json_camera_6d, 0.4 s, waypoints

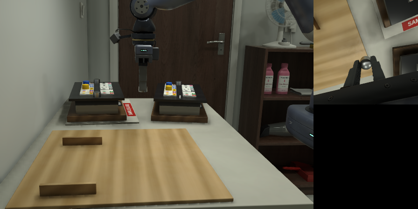R -42 -55 954, -2 97 22, -8 -23 97, 25. Base. Camera 308, 2 -97 -23
{"arm": {"position": [-0.042, -0.055, 0.954], "rotation": [-0.997, -0.007, -0.079, -0.075, -0.225, 0.971], "gripper": 0.025}, "base": [0.000, 0.000, 0.000]}

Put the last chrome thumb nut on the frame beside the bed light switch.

{"arm": {"position": [-0.011, -0.061, 0.986], "rotation": [-0.770, 0.128, -0.626, -0.638, -0.188, 0.747], "gripper": 0.014}, "base": [0.000, 0.000, 0.000]}
